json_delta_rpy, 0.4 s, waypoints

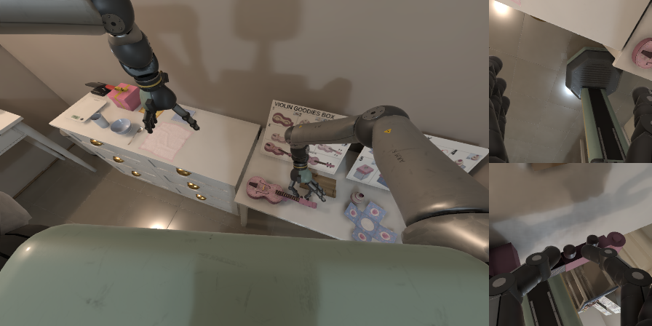R 402 -251 54, -56 -21 -80, -20 -90 38, 21, tips 0 -20 145, 23 95 136, 0 19 147, -23 94 136. L 494 264 393, 0 0 -100, 0 -100 0, 126, tips 0 76 145, 23 -74 147, 0 -74 147, -23 -74 147. Base. Camera 124 5 798, 51 3 -86, 6 -100 0

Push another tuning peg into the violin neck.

{"right": {"position": {"x": 1.7, "y": -1.3, "z": 25.5}, "rotation": {"roll": -2.5, "pitch": -4.0, "yaw": -8.3}, "grip": 0.17, "thumb": {"thumb_x": 0.0, "thumb_y": -0.8, "thumb_z": 0.6}, "index": {"index_x": 0.0, "index_y": 7.3, "index_z": -6.0}, "middle": {"middle_x": 0.0, "middle_y": 0.0, "middle_z": -0.3}, "ring": {"ring_x": 0.0, "ring_y": 7.0, "ring_z": -5.6}}, "left": {"position": {"x": 0.0, "y": 0.2, "z": 0.0}, "rotation": {"roll": 0.1, "pitch": 0.0, "yaw": 0.0}}}
